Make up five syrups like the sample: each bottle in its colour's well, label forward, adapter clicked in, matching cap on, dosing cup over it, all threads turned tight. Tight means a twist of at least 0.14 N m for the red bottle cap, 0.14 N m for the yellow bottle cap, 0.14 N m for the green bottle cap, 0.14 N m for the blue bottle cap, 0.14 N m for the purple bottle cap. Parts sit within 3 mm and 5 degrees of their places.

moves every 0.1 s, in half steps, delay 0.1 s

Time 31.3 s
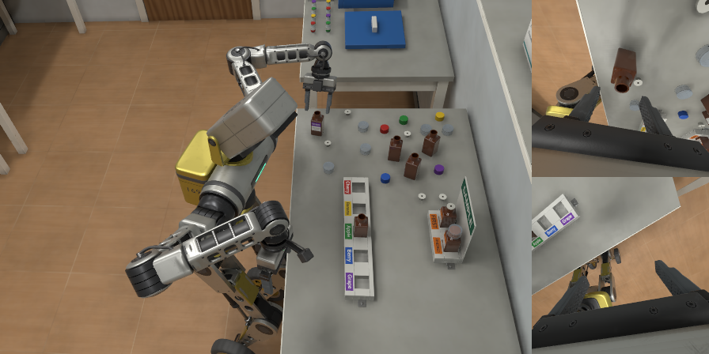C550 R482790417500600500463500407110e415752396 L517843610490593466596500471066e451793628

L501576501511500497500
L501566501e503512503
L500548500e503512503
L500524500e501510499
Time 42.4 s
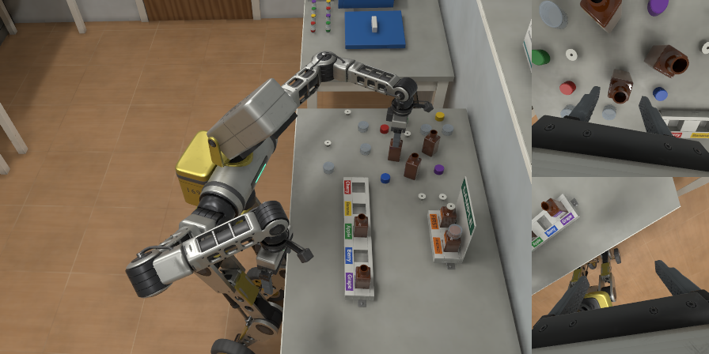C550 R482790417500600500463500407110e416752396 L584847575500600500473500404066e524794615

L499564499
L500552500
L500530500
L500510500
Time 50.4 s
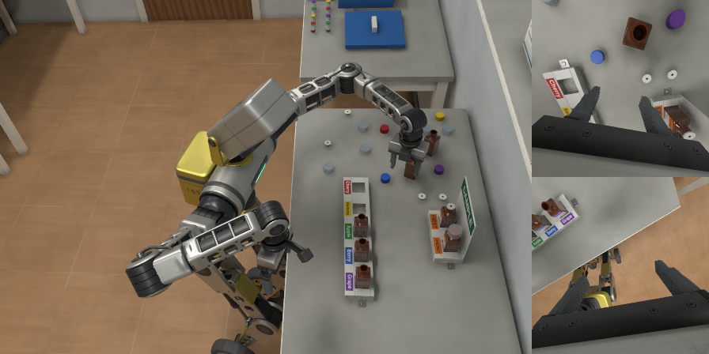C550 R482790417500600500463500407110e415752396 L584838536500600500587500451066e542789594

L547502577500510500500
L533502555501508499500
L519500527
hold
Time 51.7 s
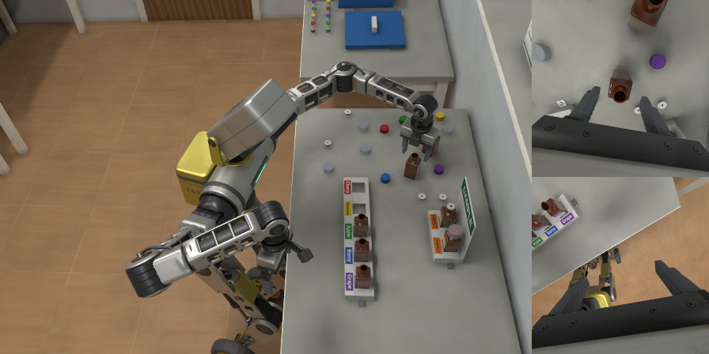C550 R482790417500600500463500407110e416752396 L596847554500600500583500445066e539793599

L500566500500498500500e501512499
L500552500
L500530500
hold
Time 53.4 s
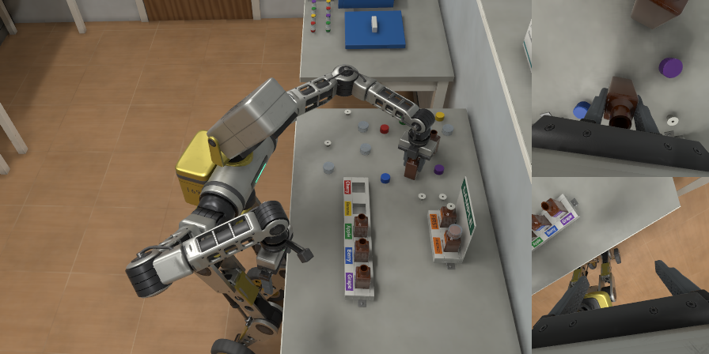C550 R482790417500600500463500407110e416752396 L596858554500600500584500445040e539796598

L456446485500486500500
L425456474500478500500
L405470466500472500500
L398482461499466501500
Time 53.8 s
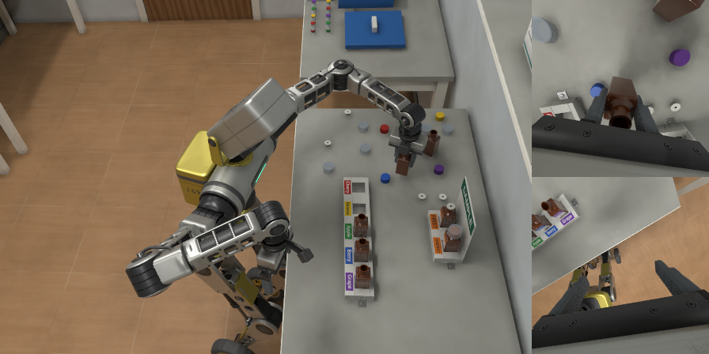C550 R482790417500600500463500407110e416752396 L581847549501600500591499458040e535793604

L394492463499464501500
L395496464499464501500
L398498464500468500500
L405502466501472501500
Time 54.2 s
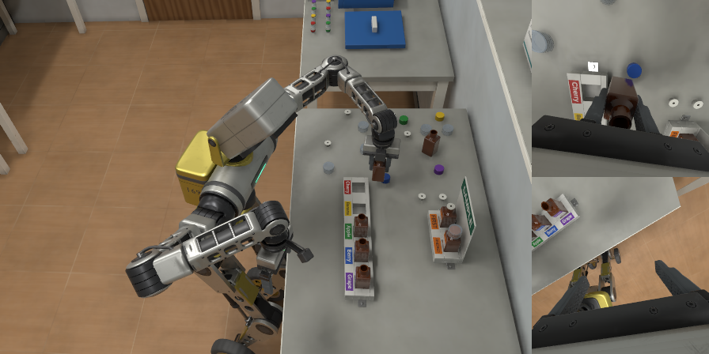C550 R482790417500600500463500407110e416752396 L562846542501600500598499480040e532793608

L426510472500482503500
L453516482499490501500
L477512492
hold
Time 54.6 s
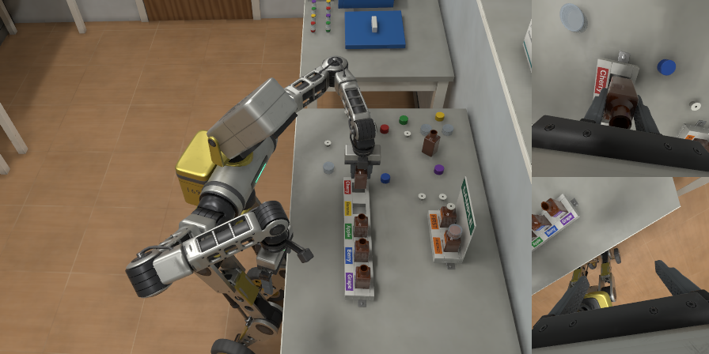C550 R482790417500600500463500407110e416752396 L548848537501600500600499491040e532793608

hold
L500500500
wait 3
L500502500
L500506500
L500508500
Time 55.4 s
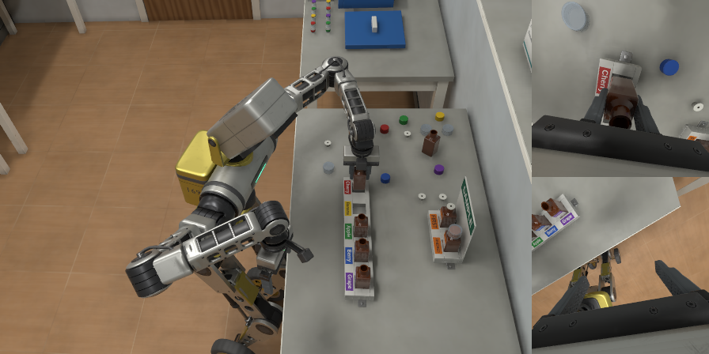C550 R482790417500600500463500407110e416752396 L548849537500600500600500491040e532794608

L501510499
L501510499
L500508500
L500508500
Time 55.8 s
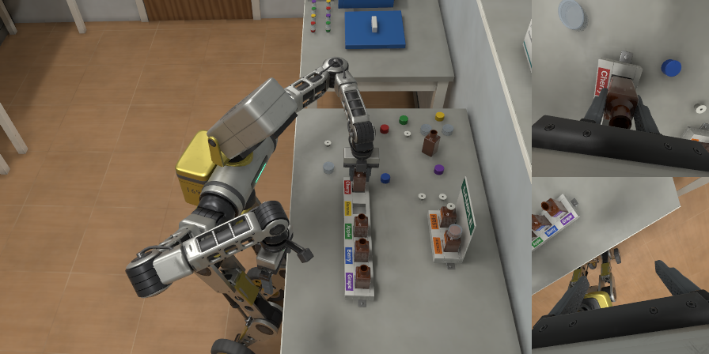C550 R482790417500600500463500407110e416752396 L548851537500600500600500491040e532794608

L500510500
L500510500e503496497
L500510500
L500508500500498500500
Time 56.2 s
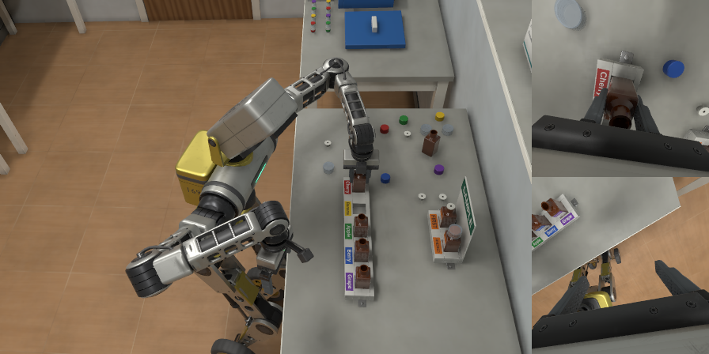C550 R482790417500600500463500407110e416752396 L548853537500600500600500491040e532794607

L500510500
L500510500
L499508499
L499506499
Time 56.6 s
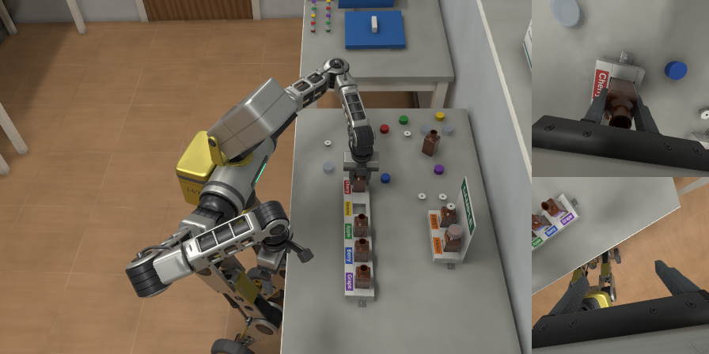C550 R482790417500600500463500407110e416752396 L548856537500600500600500492040e533795607

hold
L500502500500500500518
hold
hold
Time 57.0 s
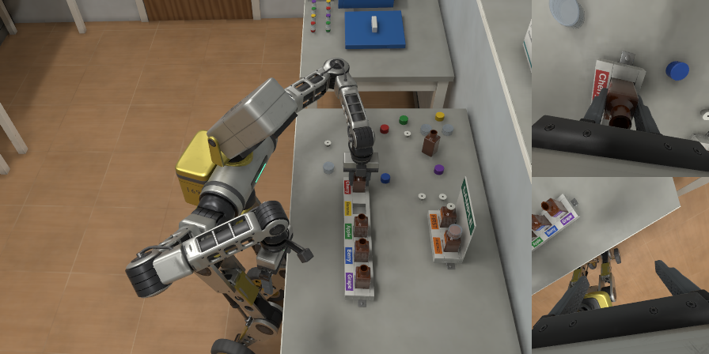C550 R482790417500600500463500407110e416752396 L548856537500600500600500492054e533795607

hold
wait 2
L500468500
L503434503500502500500
L513408510500504500500
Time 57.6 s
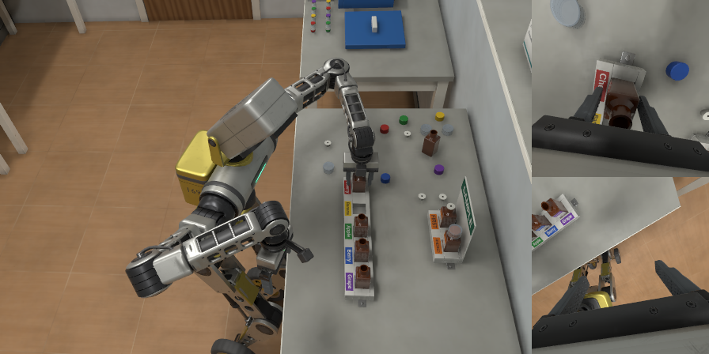C550 R482790417500600500463500407110e416752396 L548854537500600500600500492058e533795607

L531402519500506500500
L563426539500514500500
L593460557501524501508
L610490568501532501500
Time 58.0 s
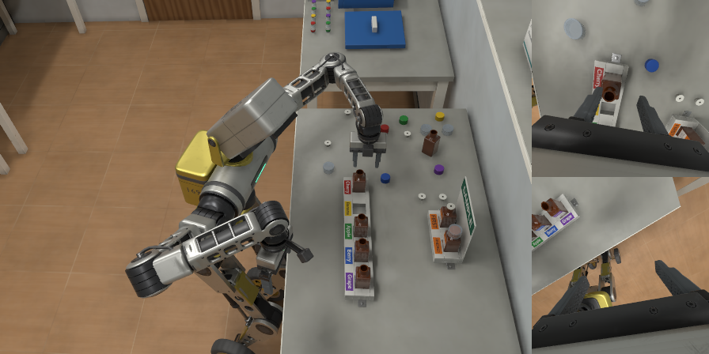C550 R482790417500600500463500407110e416752396 L558835543500600500599500484058e530790609

L612504571500536500500e497500503
L611510572500538500500e506498494
L611512570501540499500e517500483
L611514570501540499500e524502473
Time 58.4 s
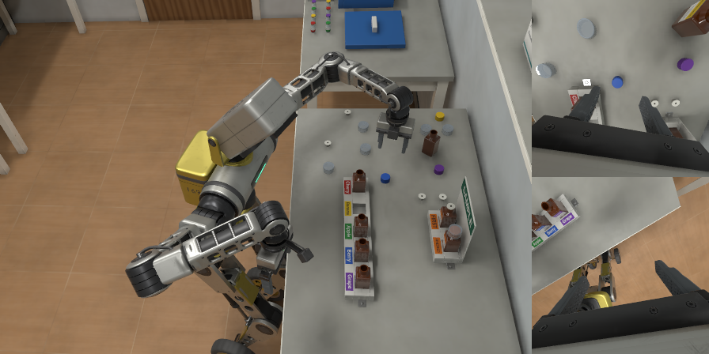C550 R482790417500600500463500407110e415751396 L581835558499600500591501459066e532790608

L610516568500538497500e528498466
L604512565500534497500
L595510560503528497500
L584510551503522497500
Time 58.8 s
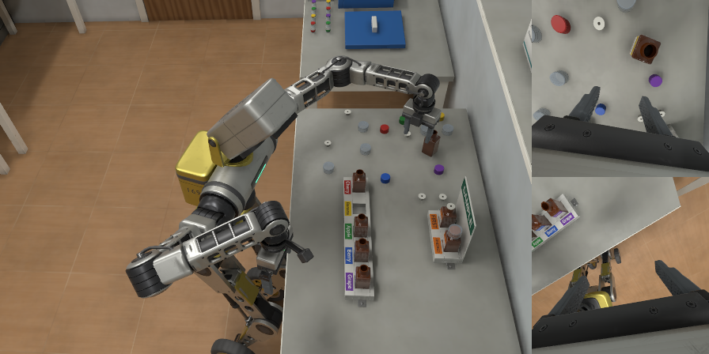C550 R482790418500600500463500407110e415752396 L604837572499600499577500436066e539789599

L571510542501516499500
L546508528501510499500
hold
L506502503
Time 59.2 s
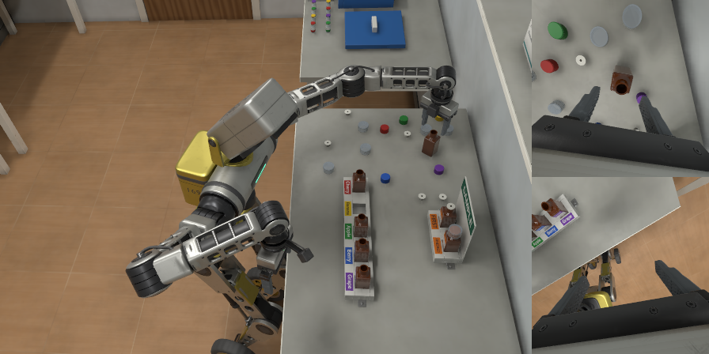C550 R483790417500600500463500407110e415752396 L616838579499600499570500429066e544789589

hold
hold
hold
hold
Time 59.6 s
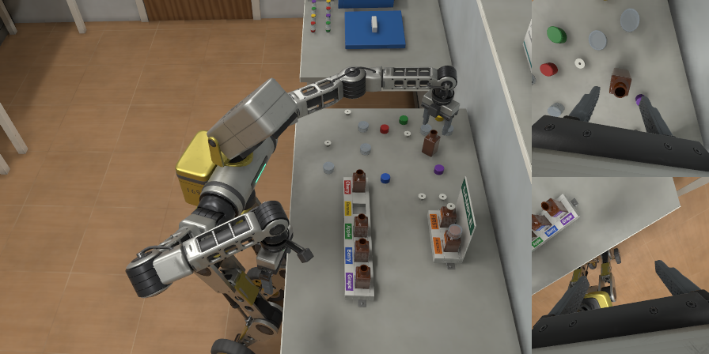C550 R482790417500600500463500407110e416752396 L616839580500600500570500429066e545789588

L499524501500498500500
L497548500500496500500
L499566499500496500500
L500570500
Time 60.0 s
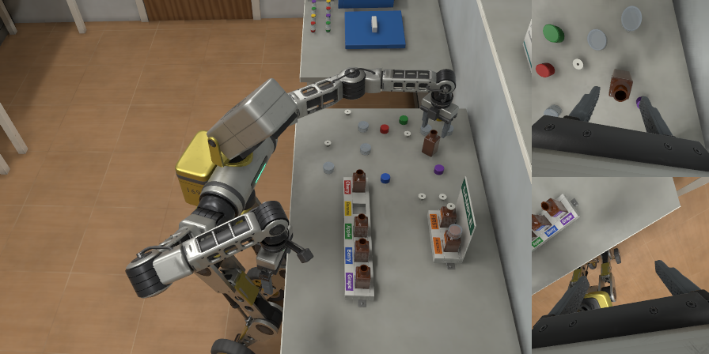C550 R482790417500600500463500407110e416752396 L616845580500600500571500430066e544793589

L500564500
L500550500
L501528499
L500510500
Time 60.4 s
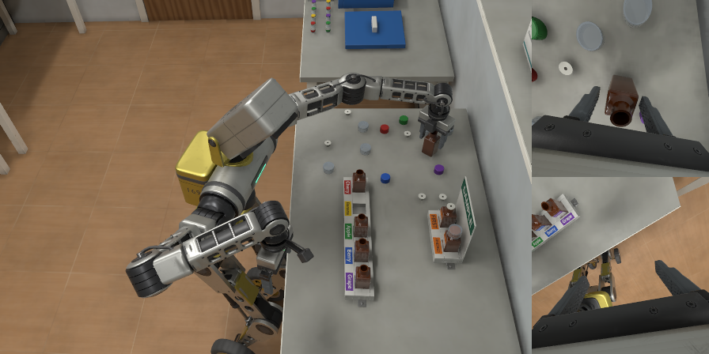C550 R482790417500600500463500407110e416752396 L616858580500600500572500430066e545798589

hold
L499500501500500500460
L500500500500500500460
L500500500500500500460
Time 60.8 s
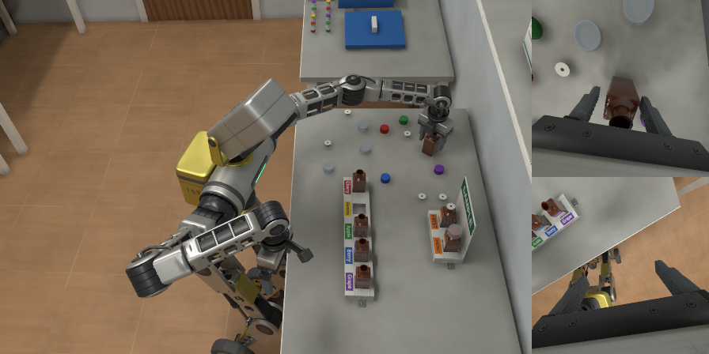C550 R482790417500600500463500407110e416752396 L616858580500600500572500430042e544798589

L500500500500500500490
L500500500500500500490
L500500500500500500490
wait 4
L494478489500498500500
L484460473500496500500
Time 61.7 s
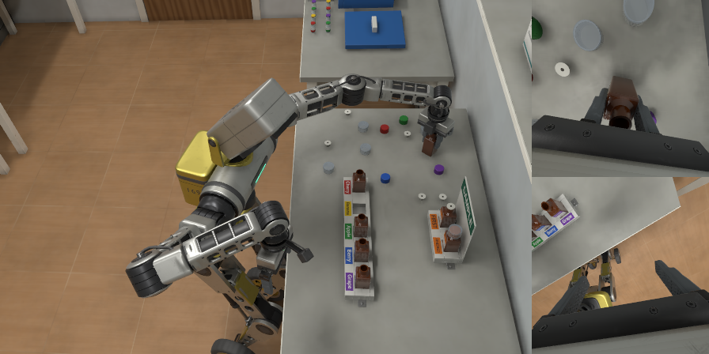C550 R482790417500600500463500407110e416752396 L616858580500600500572500430040e544797590

L465458444500490500500
L447470417500484500500
L437482402500480500500
L434488399499476501500
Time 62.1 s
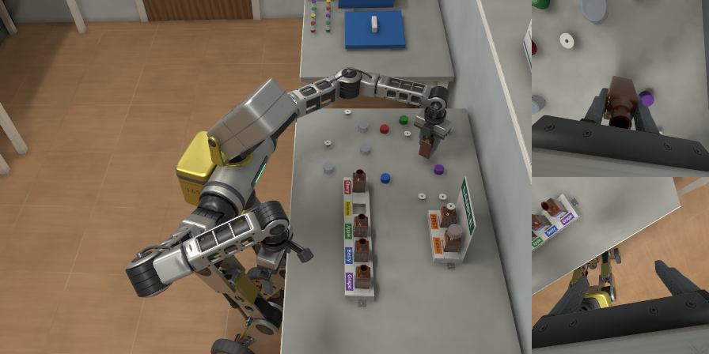C550 R482790417500600500463500407110e416752396 L607851566500600500578500437040e541795596

L433492400499472501500
L427492403500470500500
L420492407500470500500e503494497
L414492413499470501500e506494494
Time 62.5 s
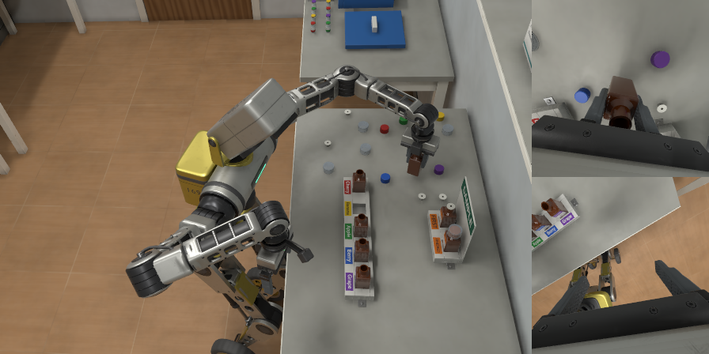C550 R482790417500600500463500407110e416752396 L594849548501600501587500452040e541794596

L409494422499470501500e503494491
L403494427499470501500e507496487
L400492433499472501500e507496487
L396494437499474501500e510496482
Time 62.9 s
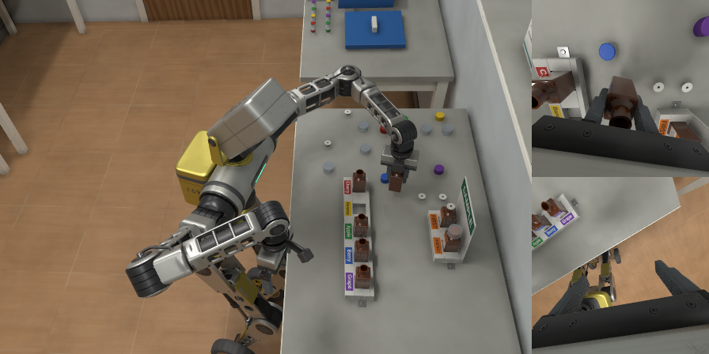C550 R482790417500600500463500407110e416752396 L575848530501600500596499472040e542793595

L398496442500478500500
L402498446500480500500
L423506458500486503500
L450514474500492503500
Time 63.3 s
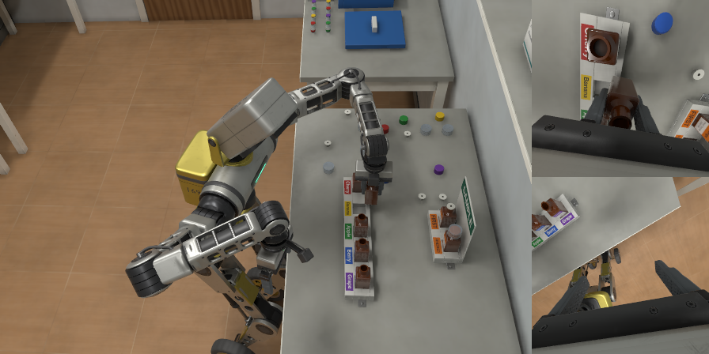C550 R482790417500600500463500407110e416752396 L551847517501600500599499489040e545793588

L477512486
L493504496500498500500
hold
hold
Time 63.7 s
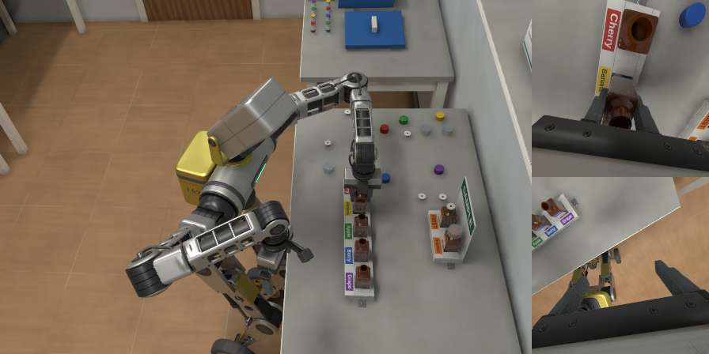C550 R482790417500600500463500407110e416752396 L546849514500600500600500492040e546794586

hold
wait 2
L500502500
L500506500
L500508500
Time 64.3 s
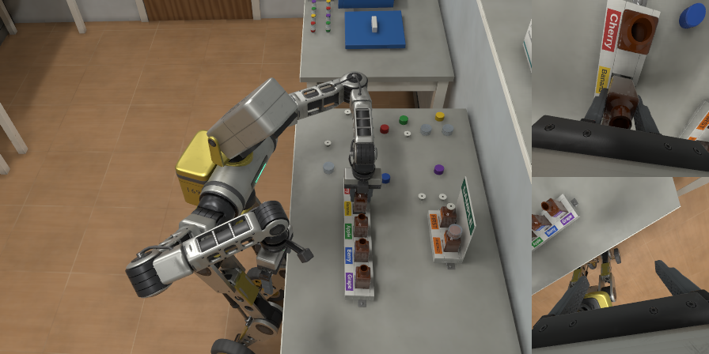C550 R482790417500600500463500407110e416752396 L546849514500600500600500492040e546794586

L499508499
L499510499
L500510500
L500508500
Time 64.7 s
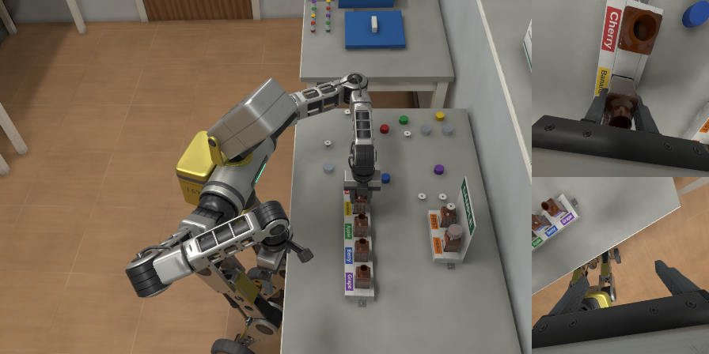C550 R482790417500600500463500407110e416752396 L546852514500600500600500492040e546795586

L500508500
L500510500
L500510500
L500510500
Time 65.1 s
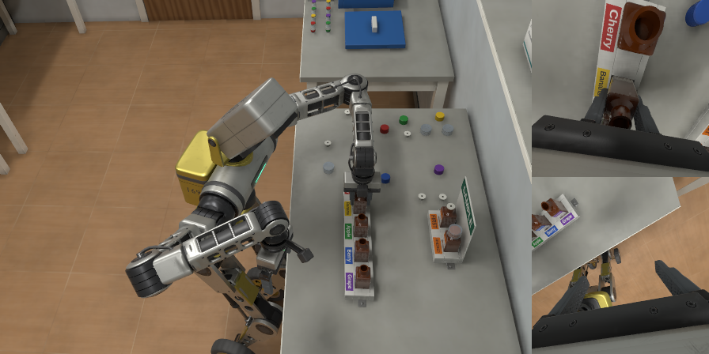C550 R482790417500600500463500407110e416752396 L546854514500600500600500492040e546796586

L500508500
L500508500
L500510500
L500508500
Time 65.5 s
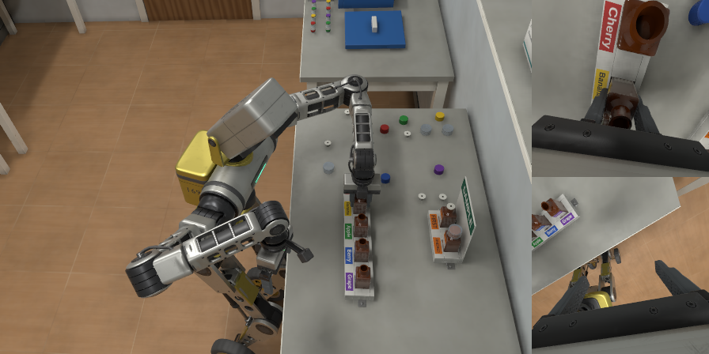C550 R482790417500600500463500407110e416752396 L546856514500600500600500492040e546797586

hold
L500502500500500500518
hold
hold
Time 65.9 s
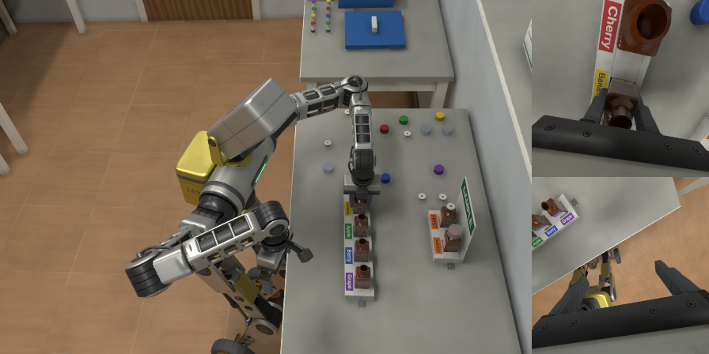C550 R482790417500600500463500407110e416752396 L546857514500600500600500492058e546797586

hold
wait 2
L500470500
L500436503
L500408517
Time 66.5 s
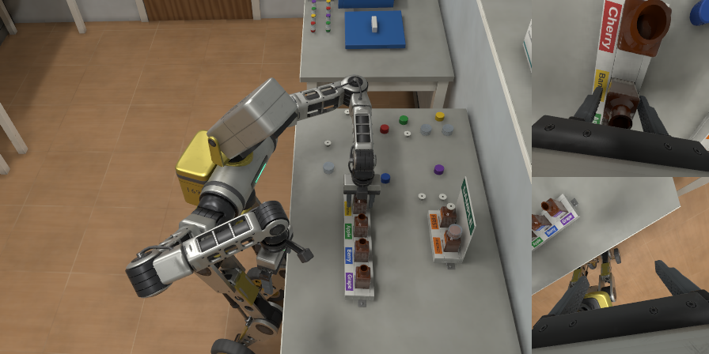C550 R483790417500600500463500407110e416752396 L546852514500600500600500492058e546794587

L500402537
L501432574e463468570
L501474610500500500486
L501506627500498500500
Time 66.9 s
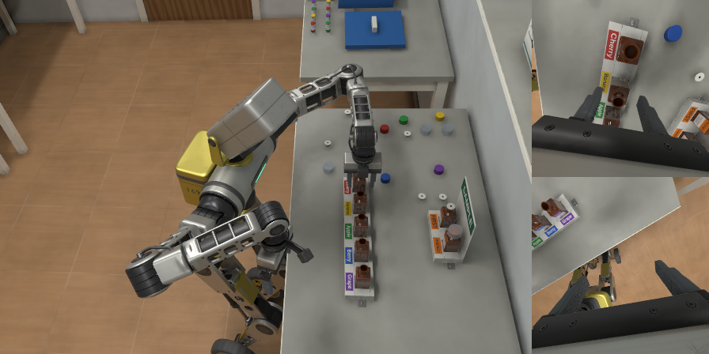C550 R482790417500600500463500407110e416752396 L546836526501600500600499492056e537789601

L500520629
L501526627501498501500
L503526626
L503528626
